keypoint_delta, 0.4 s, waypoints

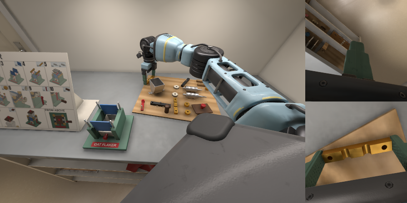R -21 364 597, 0 100 0, 46 0 89, 104. L -433 139 -141, 0 100 0, -89 0 -45, 0. Base. Head -42 44. Camera 386, 0 69 72, 100 0 0

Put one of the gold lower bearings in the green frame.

R488474477507499508494500492 L500500500496500498504500502 B500500500
